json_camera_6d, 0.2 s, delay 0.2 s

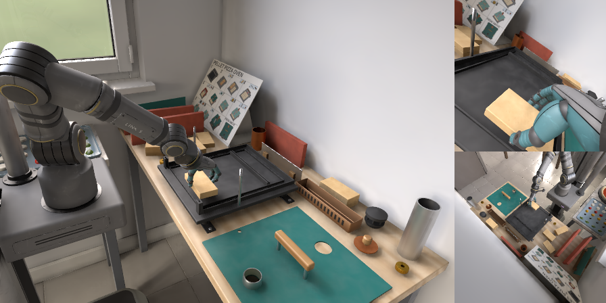R -76 87 910, -18 75 63, 87 -18 46, 51, tips 14 7 105, 18 70 105, 3 71 105. Base. Camera 601, 4 -88 -48
{"arm": {"position": [-0.076, 0.087, 0.910], "rotation": [-0.463, -0.634, 0.620, 0.867, -0.180, 0.464], "gripper": 0.051, "thumb": [0.014, 0.007, 0.105], "index": [0.018, 0.070, 0.105], "middle": [0.003, 0.071, 0.105]}, "base": [0.000, 0.000, 0.000]}

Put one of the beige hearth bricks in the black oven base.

{"arm": {"position": [-0.074, 0.097, 0.916], "rotation": [-0.476, -0.631, 0.612, 0.858, -0.181, 0.481], "gripper": 0.036, "thumb": [0.016, 0.031, 0.102], "index": [0.017, 0.056, 0.104], "middle": [0.004, 0.062, 0.103]}, "base": [0.000, 0.000, 0.000]}
